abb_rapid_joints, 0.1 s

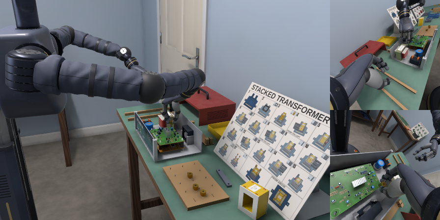R joints 79 11 -91 59 119 -79 -89, 534 16 904, 1 0 -100, -64 76 0, 8, tips 15 33 124, 24 57 126, 6 56 125, -10 43 56, -22 42 51. L joints 96 83 -113 109 124 -33 -23, 467 298 953, -8 -39 -92, -86 49 -14, 22, tips 14 -28 124, 24 -65 125, 6 -65 125, -10 -41 66, -22 -39 60. Torso joints 707. Base. Camera 244 -1076 1397, 22 90 -37, 97 -24 -2
T_ROB_R: MoveAbsJ [79.0,11.3,-90.6,58.8,119.5,-78.6,-88.6], vmax, fine, tool0;
T_ROB_R: g_MoveTo 8.5;
T_ROB_R: Set_thumb [15.1,33.0,124.1];
T_ROB_R: Set_index [23.9,56.5,125.7];
T_ROB_R: Set_middle [5.9,56.5,125.0];
T_ROB_R: Set_ring [-10.2,43.1,56.1];
T_ROB_R: Set_little [-21.9,41.8,50.9];
T_ROB_L: MoveAbsJ [95.7,83.4,-113.4,109.1,123.8,-33.1,-23.2], vmax, fine, tool0;
T_ROB_L: g_MoveTo 22.1;
T_ROB_L: Set_thumb [14.5,-27.8,124.4];
T_ROB_L: Set_index [23.8,-64.9,125.2];
T_ROB_L: Set_middle [5.8,-65.0,125.0];
T_ROB_L: Set_ring [-10.2,-40.7,66.3];
T_ROB_L: Set_little [-21.8,-39.4,59.7];
Set_torso [706.5];
Set_base [0.0,0.0,0.0];

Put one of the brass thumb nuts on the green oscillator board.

T_ROB_R: MoveAbsJ [78.6,11.4,-90.6,58.9,119.2,-78.4,-88.8], vmax, fine, tool0;
T_ROB_R: g_MoveTo 0.0;
T_ROB_R: Set_thumb [18.0,46.3,120.0];
T_ROB_R: Set_index [21.7,47.1,122.3];
T_ROB_R: Set_middle [5.7,50.6,122.4];
T_ROB_R: Set_ring [-10.4,43.4,56.0];
T_ROB_R: Set_little [-21.3,41.0,51.1];
T_ROB_L: g_MoveTo 21.7;
T_ROB_L: Set_thumb [14.6,-28.0,124.4];
T_ROB_L: Set_index [23.9,-64.6,125.1];
T_ROB_L: Set_little [-21.7,-39.5,59.5];
